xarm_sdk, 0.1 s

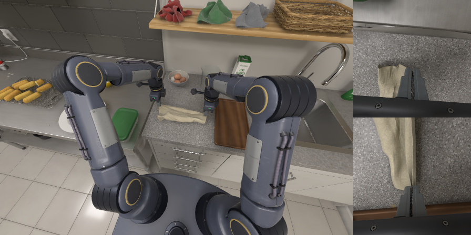R 524 -59 58, 0 0 -100, 100 0 0, 2. L 532 219 68, 1 0 -100, 100 1 1, 2. Base. Head 11 54. Camera 46 15 636, 58 12 -81, 20 -98 0
right.set_servo_cartesian([523.7, -58.8, 57.9, 179.9, 0.0, 90.3])
right.set_gripper_position(15)
left.set_servo_cartesian([531.6, 219.3, 67.8, 179.6, 0.2, 90.4])
left.set_gripper_position(18)
base.move(0.0, 0.0, 0.0)
head.move(11.4, 53.7)

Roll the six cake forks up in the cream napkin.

right.set_servo_cartesian([512.5, -58.6, 72.2, 180.0, 0.0, 90.3])
right.set_gripper_position(30)
left.set_servo_cartesian([517.6, 218.8, 88.9, 180.2, -0.1, 90.4])
left.set_gripper_position(31)
base.move(0.1, 0.2, 0.0)
